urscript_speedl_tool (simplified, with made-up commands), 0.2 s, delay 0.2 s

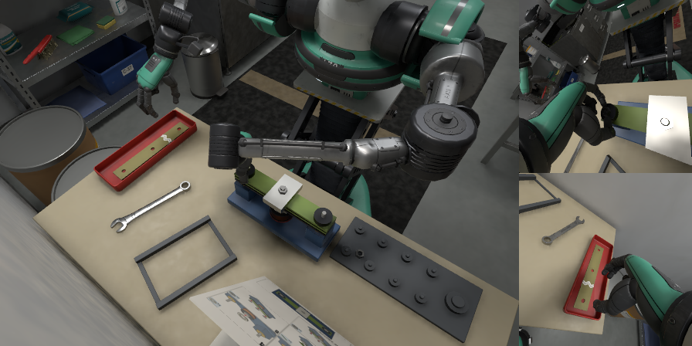R -274 589 669, 2 100 0, -75 1 -67, 54, tips 15 12 125, 24 81 125, 7 81 125, -10 40 66, -22 39 60. L -50 587 447, 1 100 -1, -1 -1 -100, 12, tips 18 -28 107, 21 -64 109, 7 -45 63, -10 -43 56, -22 -42 51. Base. Camera 1542, -2 80 60, 100 3 0

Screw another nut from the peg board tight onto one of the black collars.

right: speedl(in_tool([0.000, 0.000, 0.000, 0.00, 0.00, 0.00]), a=5)
right: rq_move(112)
right: set_thumb([0.000, 0.000, 0.000])
right: set_index([0.000, 0.000, 0.000])
right: set_middle([0.000, 0.000, 0.000])
right: set_ring([0.000, 0.000, 0.000])
right: set_little([0.000, 0.000, 0.000])
left: speedl(in_tool([0.001, 0.007, 0.001, 0.00, 0.02, -1.95]), a=5)
left: rq_move(213)
left: set_thumb([-0.001, -0.004, -0.005])
left: set_index([0.000, 0.000, 0.000])
left: set_middle([0.000, -0.002, 0.008])
left: set_ring([0.000, 0.005, 0.019])
left: set_little([-0.001, -0.001, 0.014])
set_base([0.000, 0.000, 0.00])
